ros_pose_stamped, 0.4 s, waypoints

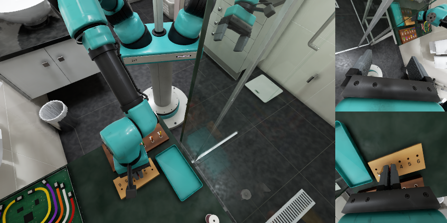R 782 -152 62, 30 8 -95, 26 -96 0, 4. L 424 213 265, 63 -42 -65, -11 -88 46, 86. Camera 890 -66 630, -50 7 -86, 13 99 0
right_pose: {position: {x: 0.7823, y: -0.1516, z: 0.0618}, orientation: {x: -0.979, y: -0.131, z: -0.153, w: 0.018}}
right_gripper: {position: 0.0037}
left_pose: {position: {x: 0.4242, y: 0.2132, z: 0.2646}, orientation: {x: 0.908, y: 0.030, z: 0.340, w: 0.243}}
left_gripper: {position: 0.0860}

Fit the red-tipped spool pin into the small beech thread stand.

right_gripper: {position: 0.0187}
left_pose: {position: {x: 0.4241, y: 0.2131, z: 0.2648}, orientation: {x: 0.908, y: 0.030, z: 0.339, w: 0.243}}
